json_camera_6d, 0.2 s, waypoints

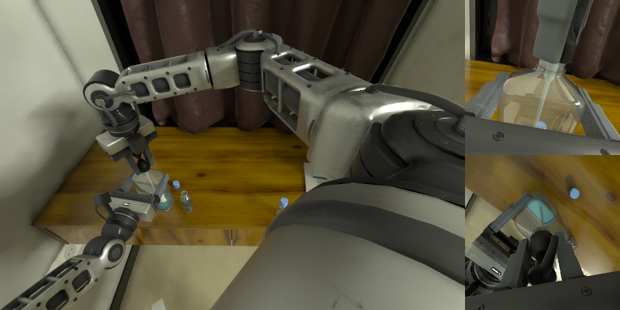R -236 27 516, 0 71 71, 63 -55 55, 30. L -236 61 563, 17 -70 69, 98 13 -12, 82. Base. Head -48 45. Camera 1338, 0 -71 -71
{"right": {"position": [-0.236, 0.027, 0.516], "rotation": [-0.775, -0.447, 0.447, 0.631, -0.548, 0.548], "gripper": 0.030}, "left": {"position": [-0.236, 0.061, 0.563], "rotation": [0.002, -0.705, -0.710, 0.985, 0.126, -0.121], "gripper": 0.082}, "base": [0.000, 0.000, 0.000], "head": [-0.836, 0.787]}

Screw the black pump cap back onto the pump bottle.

{"right": {"position": [-0.235, 0.028, 0.515], "rotation": [-0.776, -0.445, 0.448, 0.631, -0.548, 0.549], "gripper": 0.020}, "left": {"position": [-0.236, 0.061, 0.563], "rotation": [0.001, -0.704, -0.710, 0.985, 0.124, -0.122], "gripper": 0.071}, "base": [0.000, 0.000, 0.000], "head": [-0.836, 0.787]}
